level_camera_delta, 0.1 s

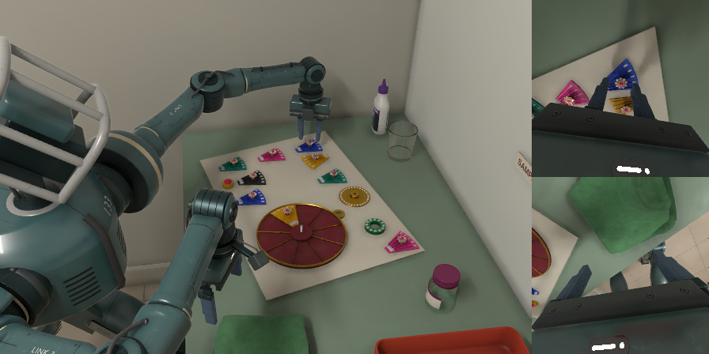R -102 811 684, 0 100 0, -33 0 -94, 110. L 100 918 1355, -1 100 -2, 97 0 -24, 39. Base. Camera 963, -2 62 79, 100 3 0

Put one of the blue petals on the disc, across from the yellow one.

L500515500500500499497 B500500500
